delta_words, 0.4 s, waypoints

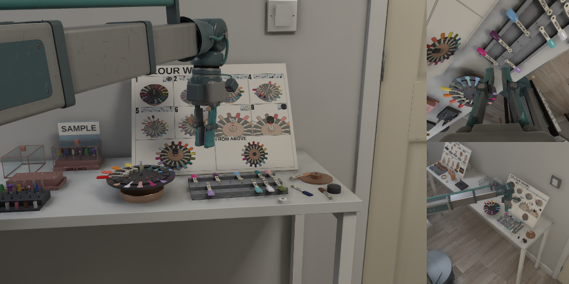R -22 212 839, -4 100 -4, 79 1 -61, 13. Base. Camera 323, 0 25 97, 100 1 0

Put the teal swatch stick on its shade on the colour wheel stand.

R right 110 down 30 away 20 tipaway 3 ccw 39 tipright 1 B500500500
